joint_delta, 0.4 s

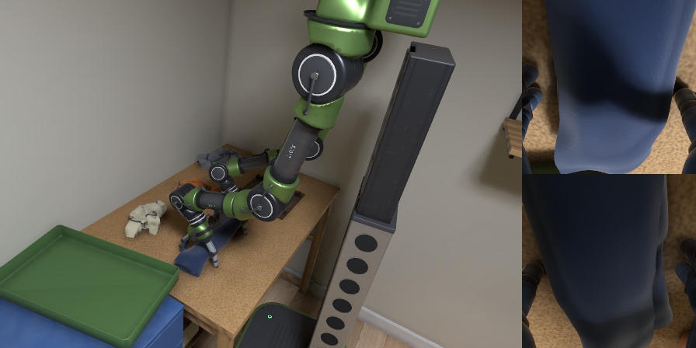R joints -25 8 62 21 -104 31, 375 -46 16, 1 0 -100, 99 -14 1, 123, tips 0 -71 145, 12 70 146, -12 69 147. L joints -10 7 64 2 -110 3, 396 159 17, 0 0 -100, -99 13 0, 123, tips 0 71 145, 12 -70 146, -12 -70 146. Torso joints 816. Base. Camera -36 956 939, 25 -81 -52, -92 -37 13

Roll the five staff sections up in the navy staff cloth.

R498495506501499503464t500520500i500480500m500482500 L499496504500499501464t500481500i500520500m500520500 B500500500
